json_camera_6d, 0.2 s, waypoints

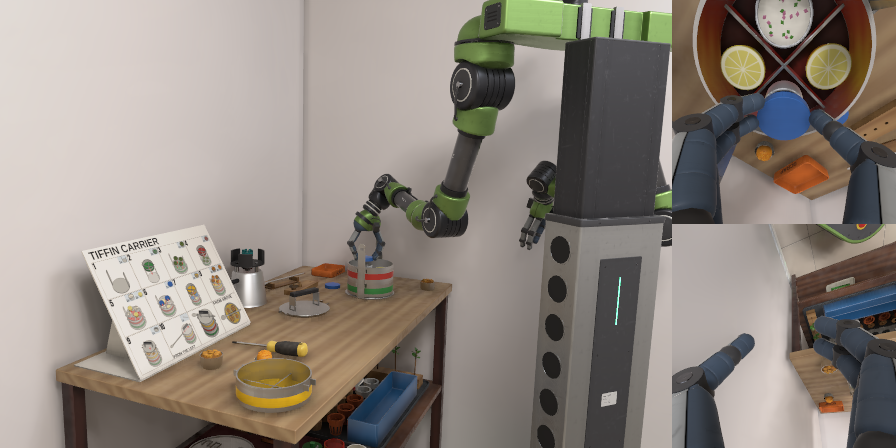R 620 55 1860, -17 92 35, -65 17 -74, 56, tips 0 -37 145, 12 36 146, -12 36 147. L 101 104 1950, -2 98 22, -97 4 -25, 44, tips 0 32 145, 12 -26 146, -12 -31 147. Base. Camera 1342, 2 -99 -15
{"right": {"position": [0.620, 0.055, 1.860], "rotation": [0.743, 0.353, -0.568, -0.648, 0.170, -0.742], "gripper": 0.056, "thumb": [0.000, -0.037, 0.145], "index": [0.012, 0.036, 0.146], "middle": [-0.012, 0.036, 0.147]}, "left": {"position": [0.101, 0.104, 1.950], "rotation": [0.257, 0.214, -0.942, -0.966, 0.040, -0.255], "gripper": 0.044, "thumb": [0.000, 0.032, 0.145], "index": [0.012, -0.026, 0.146], "middle": [-0.012, -0.031, 0.147]}, "base": [0.000, 0.000, 0.000]}

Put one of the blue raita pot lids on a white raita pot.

{"right": {"position": [0.620, 0.055, 1.860], "rotation": [0.743, 0.353, -0.568, -0.648, 0.170, -0.742], "gripper": 0.056, "thumb": [0.000, -0.037, 0.145], "index": [0.012, 0.036, 0.147], "middle": [-0.012, 0.036, 0.147]}, "left": {"position": [0.100, 0.126, 1.954], "rotation": [0.258, 0.215, -0.942, -0.966, 0.040, -0.255], "gripper": 0.029, "thumb": [0.000, 0.030, 0.145], "index": [0.012, -0.024, 0.146], "middle": [-0.012, -0.029, 0.147]}, "base": [0.000, 0.000, 0.000]}
